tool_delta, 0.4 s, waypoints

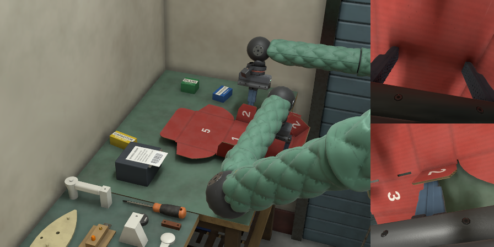R 237 1024 1670, -11 95 -28, -93 0 36, 0. L 278 1084 1478, -12 99 4, 93 13 -35, 100. Camera 1902, 0 55 84, 100 0 0

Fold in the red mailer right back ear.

R533508547500511500500 L500500510485499499501
